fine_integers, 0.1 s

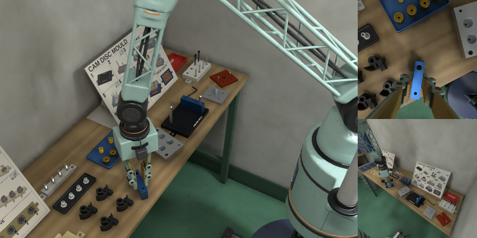R 588 314 45, 0 0 -100, -60 -80 0, 23. Camera 54 994 1122, 36 -64 -68, -87 -50 1
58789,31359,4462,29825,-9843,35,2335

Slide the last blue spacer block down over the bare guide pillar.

58944,30292,6062,29993,-9320,35,1457
